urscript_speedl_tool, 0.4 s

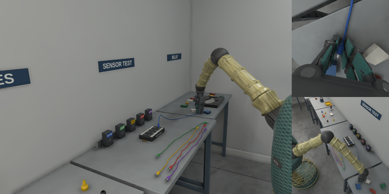R 465 567 1740, 0 100 1, -38 -1 93, 19. Base. Camera 590, -1 23 97, 100 4 0

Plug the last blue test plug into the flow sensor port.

speedl(in_tool([-0.001, 0.003, 0.004, 0.00, 0.00, 0.00]), a=5)
rq_move(255)
set_base([0.000, 0.000, 0.000])
